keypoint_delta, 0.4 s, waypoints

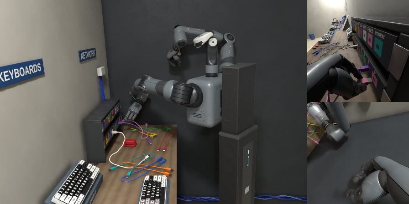R 145 215 1849, 40 74 54, -85 9 51, 9, tips 25 28 124, 25 64 124, 6 44 75, -13 40 67. L -213 567 1772, -56 83 -5, -1 6 100, 0, tips 24 -40 124, 25 -65 126, 6 -43 75, -13 -40 67. Base. Camera 674, -1 25 97, 100 5 0

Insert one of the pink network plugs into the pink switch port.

R500500500504499497497500502t500500500i501500500m500500500r500500500 L497499495498497510497499510t502483492i499517495m500500500r500500500
